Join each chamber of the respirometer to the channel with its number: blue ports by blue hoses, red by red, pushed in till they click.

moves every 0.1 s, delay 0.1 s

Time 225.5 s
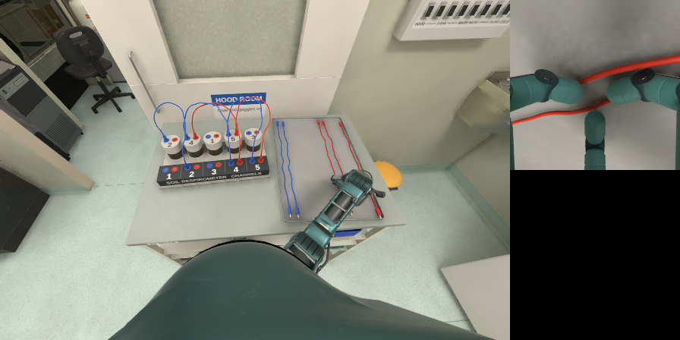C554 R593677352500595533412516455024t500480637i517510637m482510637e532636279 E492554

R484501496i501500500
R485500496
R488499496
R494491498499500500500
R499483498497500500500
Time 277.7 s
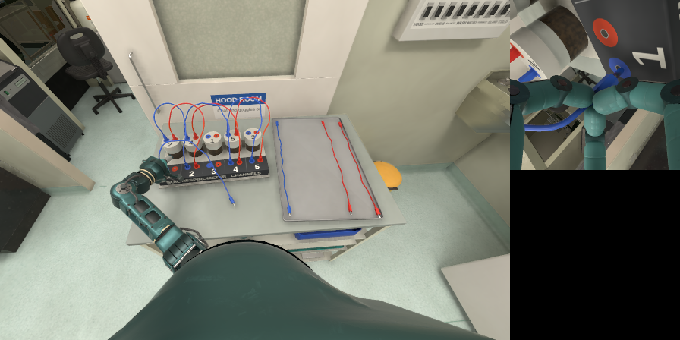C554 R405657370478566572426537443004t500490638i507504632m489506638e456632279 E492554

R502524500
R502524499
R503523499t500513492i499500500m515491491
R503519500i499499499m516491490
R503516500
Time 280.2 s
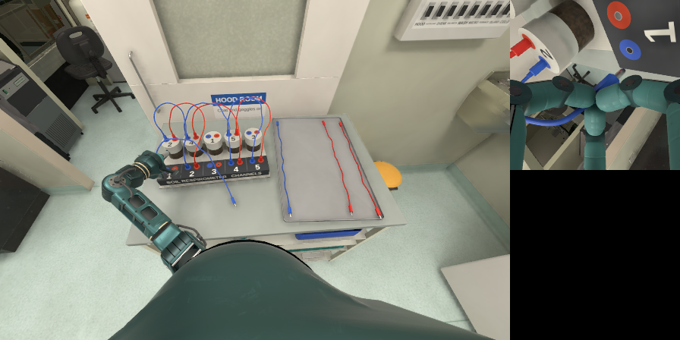C554 R406650368479569569426535443004t500491639i509505633m490506639e456631278 E492554

hold
hold
R501505501503499499500
R501510503507498499500
R501512503508497499500
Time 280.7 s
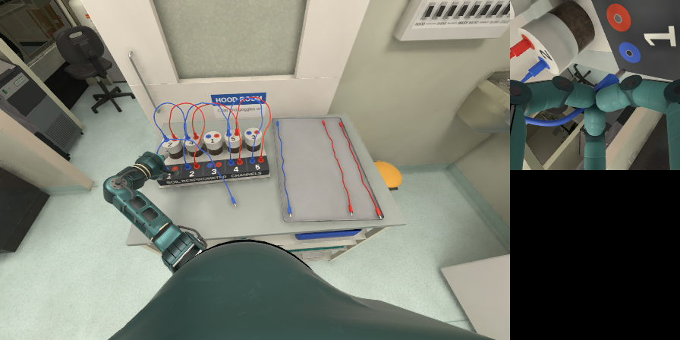C554 R406651368479567571427538443004t500491639i509505633m490506639e456632278 E492554

R501511502507497499500
R500509502504498499500
R500507501
R500505500
R500505500
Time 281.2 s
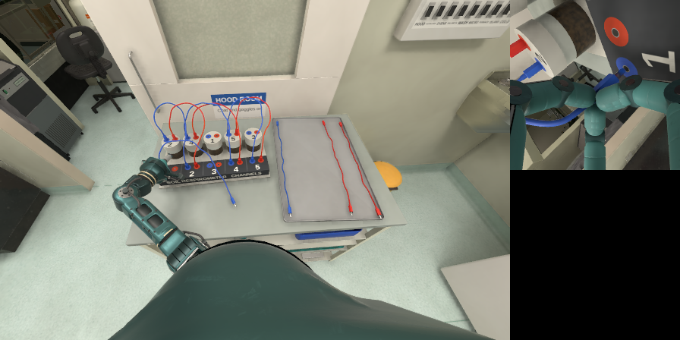C554 R406656369478561576429543444004t500491639i509505633m490506639e459634276 E492554

R500505500
R500505500
R501507500
R501508500499500499500t500508494i499500500m511494493
R501510500497500499500t500509494i498499499m512493492
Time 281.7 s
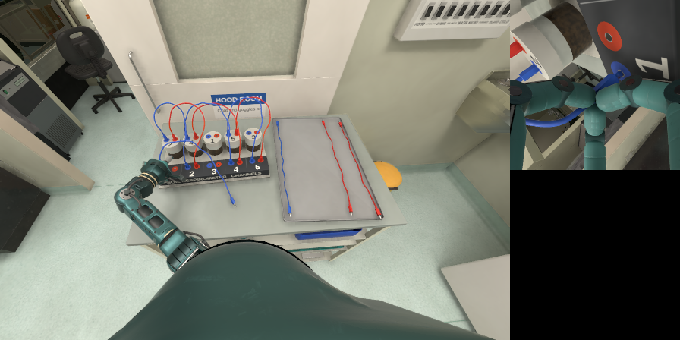C554 R406658370477561576429543444004t500491639i509505633m489506639e459634276 E492554

R501510500496500498500t500510493i497498498m513493491
R501511500495500498500t500511492m514492490
R501513500494500498500i496498497m515491489
R501515500494500498500t500512491
R501517500494500497500
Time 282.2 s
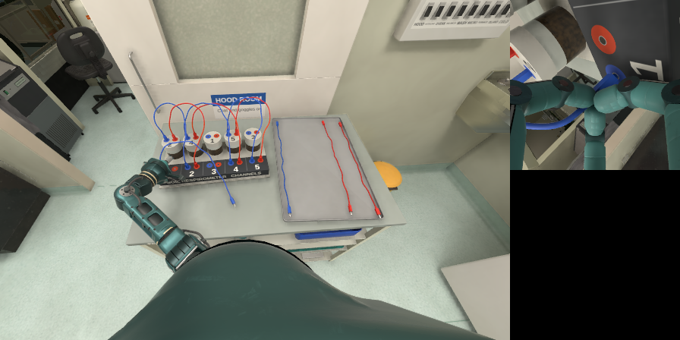C554 R406659370478566572429540442003t500491639i507504633m490506639e457633278 E492554

R502518500
R502517501496500498500
R502517500
R502518499
hold
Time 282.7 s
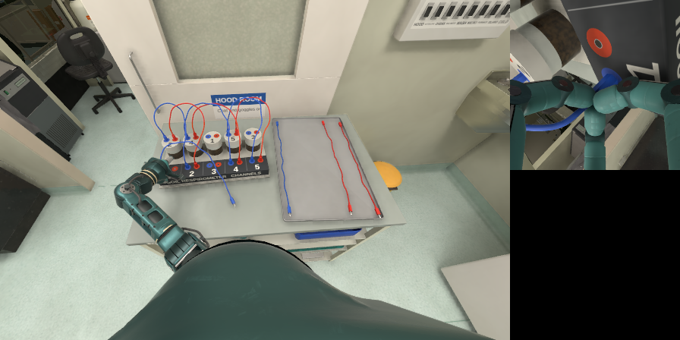C554 R405660370478567571430539441003t500491639i507504633m489506639e457632279 E492554

hold
R502514498
R502510498
hold
R502509498
hold
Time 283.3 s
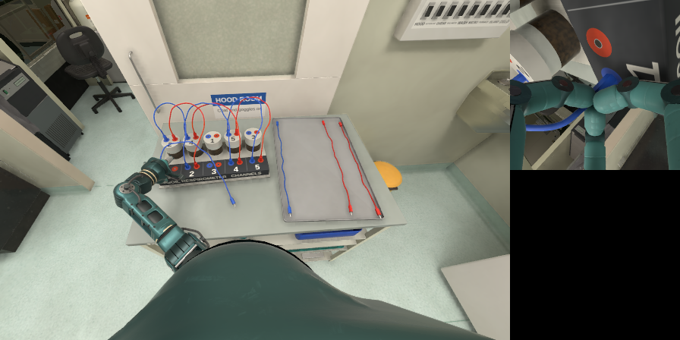C554 R406660369479568570430539440003t500491639i507504633m490506639e457633278 E492554

hold
R502505499499500499500t500510492i498499498m513492490
R501501500500500500500t500502495i503502501m505497494
R501500499t500492497i509505503m496502497
R501497497t500489498i510506504m493504498
R504488491t500488500m492505499
